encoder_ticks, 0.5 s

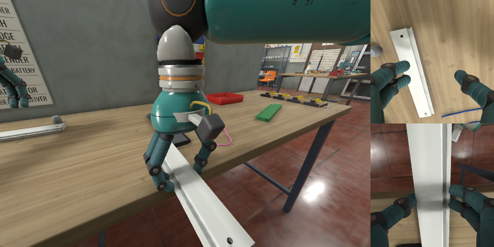R joints 87 32 -73 104 -99 90 151, 381 2 879, -3 -1 -100, -46 89 1, 42, tips 0 -29 145, 12 31 146, -12 31 146. L joints 78 80 -64 79 -84 88 -150, 512 442 964, 0 -2 -100, -98 -22 0, 64, tips 0 41 145, 12 -40 146, -12 -40 147. Torso joints 470. Base. Head 0 24. Camera 200 0 1056, 91 0 -41, 0 -100 0
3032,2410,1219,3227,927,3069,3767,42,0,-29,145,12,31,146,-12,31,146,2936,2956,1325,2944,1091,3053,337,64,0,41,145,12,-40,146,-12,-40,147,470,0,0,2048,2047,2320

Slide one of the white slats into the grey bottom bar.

3063,2338,1218,3051,930,3064,3669,28,0,-4,136,12,9,140,-12,8,139,2936,2955,1325,2944,1091,3053,337,64,0,41,145,12,-40,146,-12,-40,147,470,0,0,2048,2045,2320
